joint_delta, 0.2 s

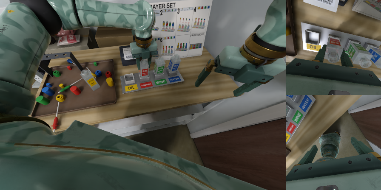R joints 121 43 -95 122 -107 109 -137, 398 -156 201, -1 0 -100, 0 -100 0, 110. L joints 107 31 -101 93 127 -98 123, 521 134 98, -2 -2 -100, 52 -85 1, 43. Torso joints 278. Base. Head 18 60. Camera 154 21 456, 48 15 -87, 31 -95 0

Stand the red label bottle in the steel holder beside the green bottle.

L498499500498498501499492 B500500500
